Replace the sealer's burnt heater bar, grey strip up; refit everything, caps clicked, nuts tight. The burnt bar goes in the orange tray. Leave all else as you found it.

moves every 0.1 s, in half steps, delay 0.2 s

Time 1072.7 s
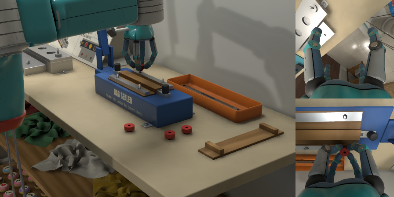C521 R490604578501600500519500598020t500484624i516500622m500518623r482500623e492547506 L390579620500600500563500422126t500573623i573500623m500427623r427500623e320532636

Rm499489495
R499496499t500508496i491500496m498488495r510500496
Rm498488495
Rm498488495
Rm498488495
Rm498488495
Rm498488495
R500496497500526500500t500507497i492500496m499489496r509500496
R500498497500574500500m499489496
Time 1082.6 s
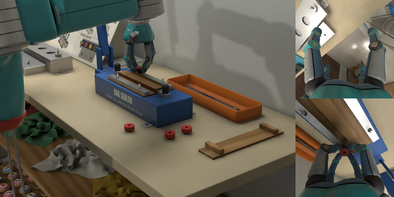C521 R489605578499600501417499556027t500480623i519500623m500520623r479500623e492544506 L390579620500600500563500422126t500573623i573500623m500427623r427500623e320532636

R499498499501380499500r498500500
R499498499501380501500
R499496499501380501500
R499496499503380500500
R499496499501378499500
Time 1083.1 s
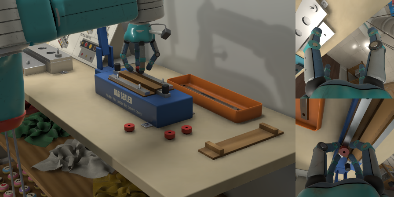C521 R490605578499600500408499462035t500476623i525500623m500525623r475500623e492545506 L390579620500600500563500422126t500573623i573500623m500427623r427500623e320532636

R499496499501378499500
R500496500503378500500
R500498500501378501500
R499498499500380500500
R499496499501378499500
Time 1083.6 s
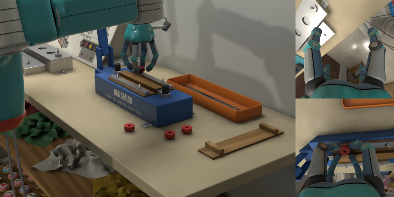C521 R490605578499600500494500400036t500476623i525500623m500525623r475500623e492546507 L390579620500600500563500422126t500573623i573500623m500427623r427500623e320532636

R499496499503378500500
R500498497501380501500
R499498499500380500500
R499496499501380499500
R499496499503380500500
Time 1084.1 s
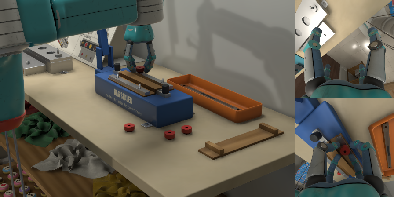C521 R490605578500600499587500451036t500476623i525500623m500525623r475500623e491547507 L390579620500600500563500422126t500573623i573500623m500427623r427500623e320532636

R499496499501380501500
R500498500500380500500
R500498500500380500500
R499496499501378501500
R499496499503378500500t500505500i495500500m500494500r504500500
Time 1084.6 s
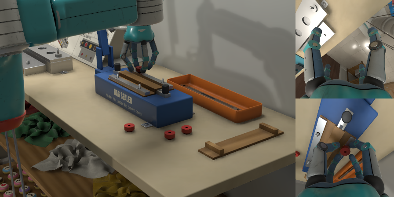C521 R490605578501600499583500556036t500476623i525500623m500525623r475500623e491547507 L390579620500600500563500422126t500573623i573500623m500427623r427500623e320532636

R499496499503378500500
R499498499500406500500t500505500i495500500r504500500
R499498499500454500500t500505500i495500500m500494500r504500500
Rt500505500i495500500m500494499r504500500
R499496499500498500500t500505500i495500500m500499499r504500500
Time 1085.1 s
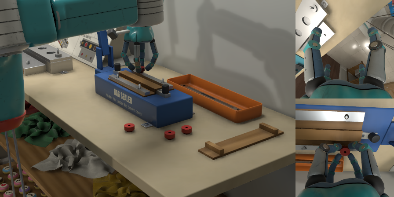C521 R489605578500600500511500599025t500481623i520500623m500520624r479500623e492547506 L390579620500600500563500422126t500573623i573500623m500427623r427500623e320532636

Rt500499500i495500500r505500500
Rt500503498i496500498m500493497r503500498
R499498499500528500500t500506496i491500495m500487495r508500496
R499498499500574500500t500510495i487500493m500483493r513500493
R499496499499608499500i487500493
R500496497499618499500
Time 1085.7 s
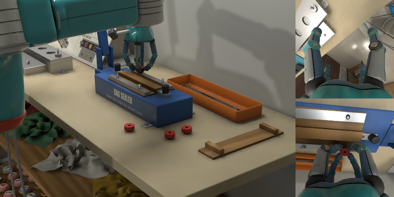C521 R489605578500600500524500597021t500484623i516500623m500518623r482500623e492547506 L390579620500600500563500422126t500573623i573500623m500427623r427500623e320532636

R500496497499622499500
R500496497500622500500
R500496497500622500500
R500496497499622501500
R500496497497622500500
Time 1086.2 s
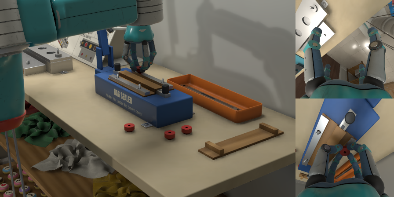C521 R489605579501600500597499523020t500484623i516500623m500518623r482500622e492547507 L390579620500600500563500422126t500573623i573500623m500427623r427500623e320532636

R498496496497622500500
R498496496499622499500
R498496496500622500500
R498496496500622500500
R498496496499620501500
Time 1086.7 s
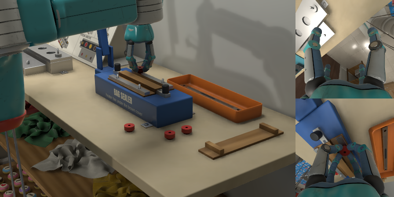C521 R490605579500600500564500423020t500484623i517500623m500517623r483500622e491546507 L390579620500600500563500422126t500573623i573500623m500427623r427500623e320532636

R498496496497620500500
R498496496497620500500
R496496496499622499500
R497496497500622500500
R497496497499622501500
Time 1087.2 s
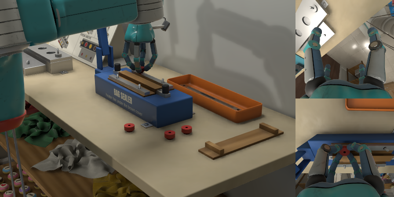C521 R490605579499600500459500409020t500483623i516500623m500517623r482500622e491545507 L390579620500600500563500422126t500573623i573500623m500427623r427500623e320532636

R497496497499622501500
R497496497499622499500
R497496497499622499500
R497496497499622501500
R497496497499620501500e501504499
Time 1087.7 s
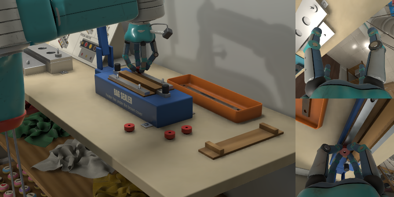C521 R490605578500600500400500497020t500483623i516500623m500517623r482500622e492544506 L390579620500600500563500422126t500573623i573500623m500427623r427500623e320532636

R497496497499620499500
R499496499499622499500
R499496499500594500500t500505498i494500497m500493497r506500497
R499496499500546500500t500499500i499500500m500499500r501500500
R499496499500484500500t500498500i502500500m500501500r499500500
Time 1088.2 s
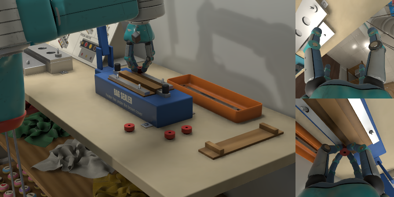C521 R490605578500600500452500587020t500484623i516500623m500517623r482500622e492544506 L390579620500600500563500422126t500573623i573500623m500427623r427500623e320532636

R499496499500428500500t500497500i503500500m500502500r497500500
R499498499501392501500t500496500i504500500m500504500r496500500
R499498499501380501500t500495500i506500500m500506499r494500500
R499498499501380499500t500495500
R499496499501380499500i504500500r498500500
